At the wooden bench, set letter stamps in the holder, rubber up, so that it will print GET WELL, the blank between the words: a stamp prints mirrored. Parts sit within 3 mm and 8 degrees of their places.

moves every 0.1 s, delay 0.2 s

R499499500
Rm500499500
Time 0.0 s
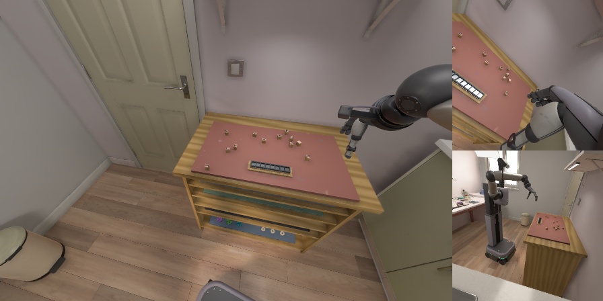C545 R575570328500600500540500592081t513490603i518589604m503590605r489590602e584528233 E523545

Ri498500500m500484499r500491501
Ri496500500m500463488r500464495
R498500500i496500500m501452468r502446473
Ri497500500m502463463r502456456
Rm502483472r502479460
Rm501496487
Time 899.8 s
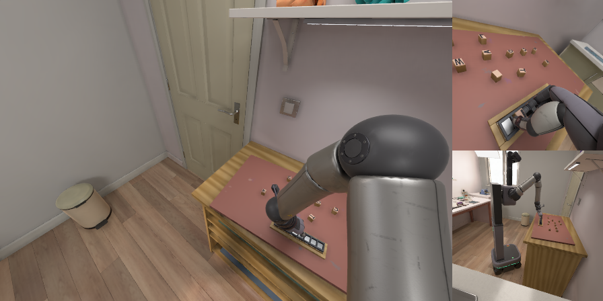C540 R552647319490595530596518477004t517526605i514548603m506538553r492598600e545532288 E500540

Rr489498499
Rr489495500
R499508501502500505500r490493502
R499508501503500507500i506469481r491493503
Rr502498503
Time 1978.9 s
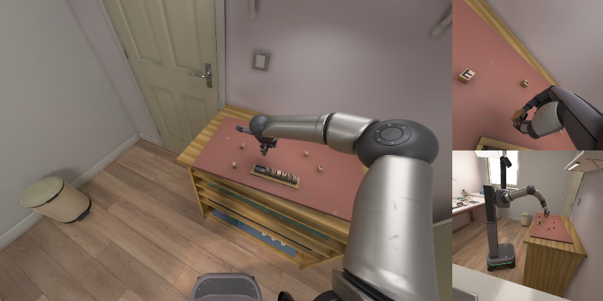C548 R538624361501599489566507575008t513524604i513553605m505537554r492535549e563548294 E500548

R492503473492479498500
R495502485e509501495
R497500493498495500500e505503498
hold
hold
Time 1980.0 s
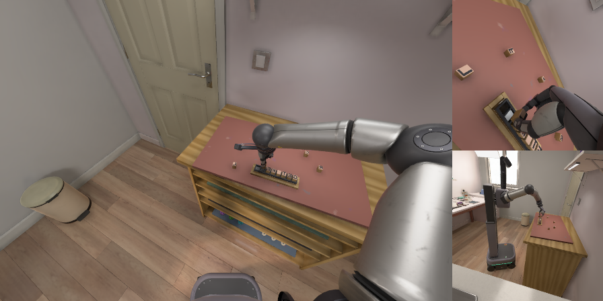C548 R534626348509597476538519591008t513525604i513553605m505537554r492536548e571546289 E500548

hold
hold
hold
R499500498503500498500
R499501497505500497500
R499502498
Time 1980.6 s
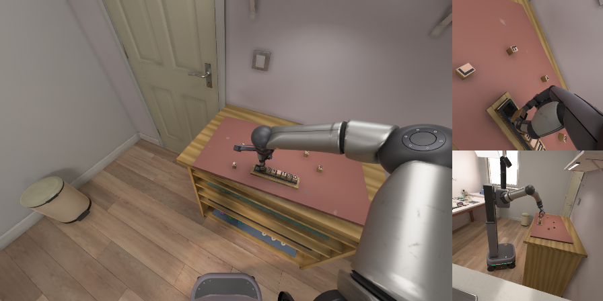C548 R534629348509596474538520590007t513525604i513553605m505538553r492536547e570547290 E500548

R499503499503500498500
hold
R499501499
hold
hold
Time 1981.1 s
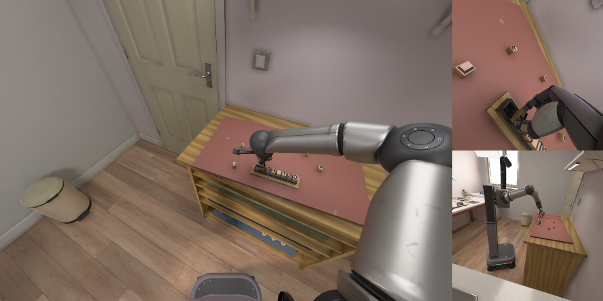C548 R534630348512597479539515591007t513525604i513553605m505538553r492536547e569546291 E500548

hold
R499499500
R499499501
R499499501500501502500
R500500500501501504500
R501500499502501506500
R502500499502501507500
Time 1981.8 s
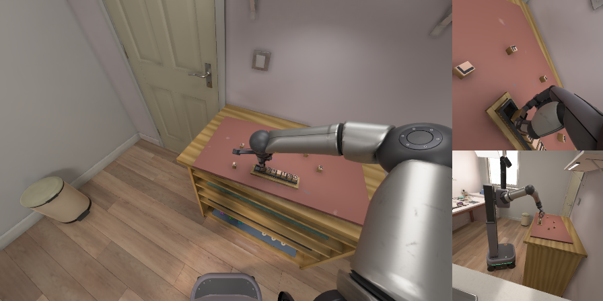C548 R534630348511597479539515591007t513525604i513553605m505538553r492536547e569546291 E500548

R502500499502502508500
R502501499501502508500
R502501499500502508500
R501501499499501507500
R500501499
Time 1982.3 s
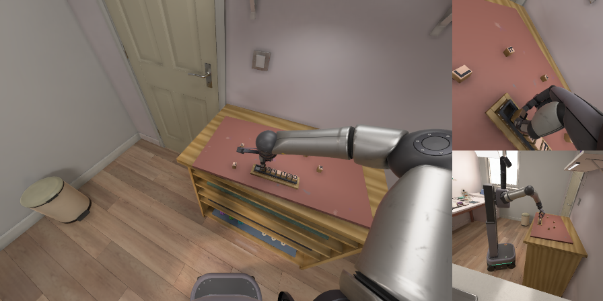C548 R535631348501598481539517590007t513525604i513552605m505538553r492536547e574548288 E500548

R500501499499500503500
hold
hold
hold
Rt502515495i502486495
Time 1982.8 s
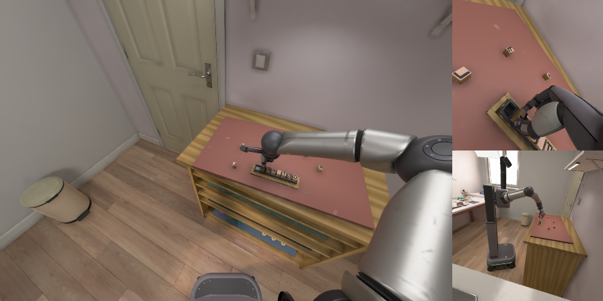C548 R535631348494598480539521590007t513525604i513552605m505538553r492536547e577549287 E500548

R499500500t502518494i502482493
Rt502519494i503482493
R499501500499500499500
hold
R499501499t502517494i502483494
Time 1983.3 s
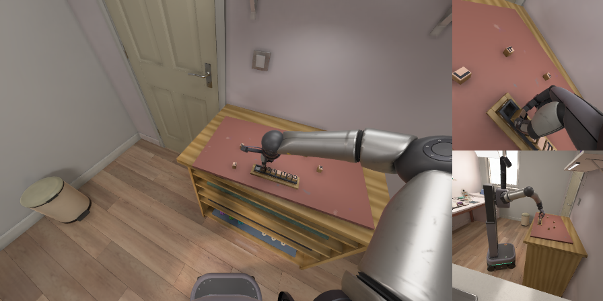C548 R535632348494598480539521590007t513525604i513552605m505538553r492536547e577549287 E500548

R499501499501500500500t501515495i501485495
R499502499i501486495
Rt502513496i502487496
Rt502512496i502488496
Rt502511497
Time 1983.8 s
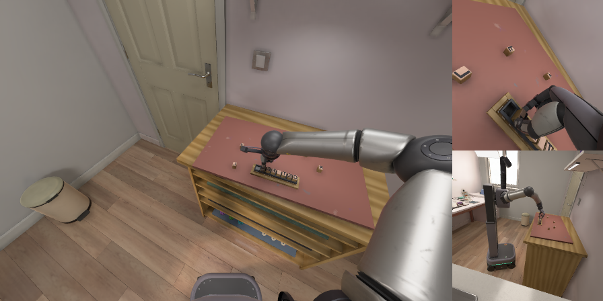C548 R535632348494598480539521590007t513525604i513552605m505538553r492536547e577549287 E500548

Ri502489497
Rt502513496i502488496
Rt502515496i502487496
hold
hold
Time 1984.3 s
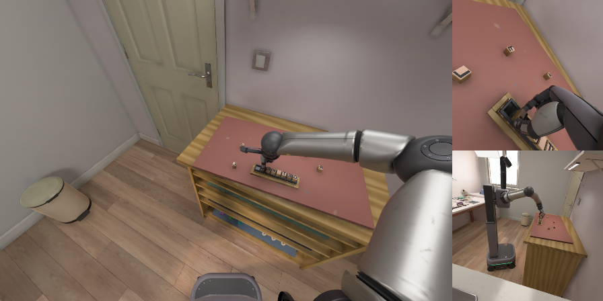C548 R535632348494598480539520590007t513525604i513552605m505538553r492536547e577550287 E500548

R499501500
Rt502512496i502489496
R499502500t501511497i501490497
R499502499502500499500t501510497i501491497
R499502498505500497500t501512496i501490497
R498502497508500496500t502514496i502489497
R498502496509500496500t502515495i502488496
R498502496509500496500t502517495i502486495
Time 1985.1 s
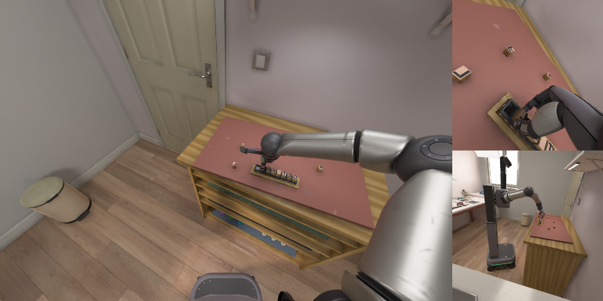C548 R535632348495598482539518590008t513524604i513552605m505538553r492536547e576549287 E500548

R498502497507500497500
R498502498505500498500
Rt502516495
hold
Rt502515496i502487496
